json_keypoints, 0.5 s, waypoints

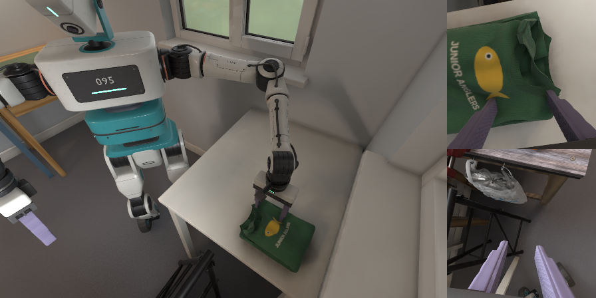R 454 -215 971, 18 0 -98, -70 -70 -13, 46. L 494 434 825, 2 2 -100, -78 -62 -2, 83. Base. Camera 793 187 1507, -67 18 -72, 27 96 -1
{"right": {"points": [432.9, -215.1, 1088.9, 477.6, -192.5, 975.0, 431.3, -238.3, 966.6]}, "left": {"points": [491.8, 431.5, 944.9, 453.5, 401.4, 823.7, 534.0, 465.7, 826.1]}, "base": [0.0, 0.0, 0.000]}

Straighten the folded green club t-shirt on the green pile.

{"right": {"points": [433.1, -215.0, 1088.7, 477.8, -192.4, 974.9, 431.4, -238.2, 966.5]}, "left": {"points": [480.7, 423.5, 942.2, 435.7, 388.3, 819.9, 532.3, 465.3, 824.7]}}
